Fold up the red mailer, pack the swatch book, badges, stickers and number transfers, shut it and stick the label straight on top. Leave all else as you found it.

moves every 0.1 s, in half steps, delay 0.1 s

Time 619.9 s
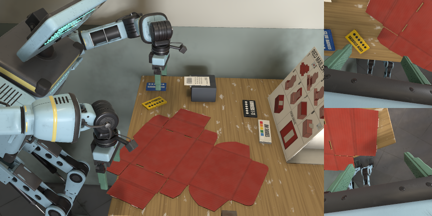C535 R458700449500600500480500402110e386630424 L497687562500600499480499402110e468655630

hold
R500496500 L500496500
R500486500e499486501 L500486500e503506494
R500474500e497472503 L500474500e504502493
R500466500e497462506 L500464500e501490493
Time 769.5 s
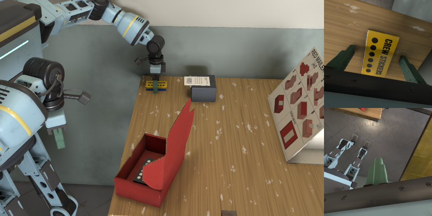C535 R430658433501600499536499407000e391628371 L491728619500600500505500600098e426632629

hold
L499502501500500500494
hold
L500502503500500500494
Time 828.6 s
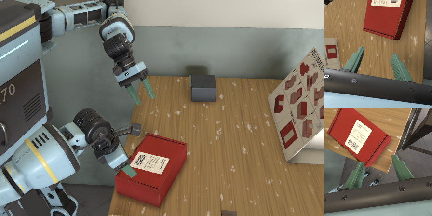C535 R474680437531589533544517412060e394646377 L483680517545581462425557532059e446630614

done
